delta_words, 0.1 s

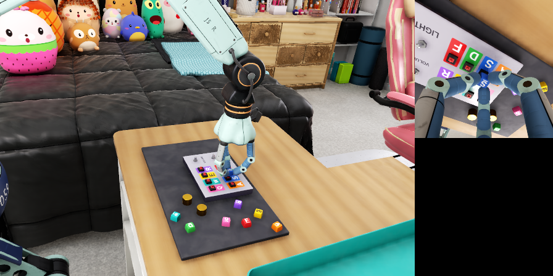R 85 458 671, -1 100 -1, 34 0 -94, 14, tips 0 -14 145, 13 8 146, -13 8 146. Base. Camera 517, 3 49 87, 100 -7 0

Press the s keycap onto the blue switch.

R left 1 away 1 tipnear 1 tipright 1 close 14t500505498i489496495m511496495
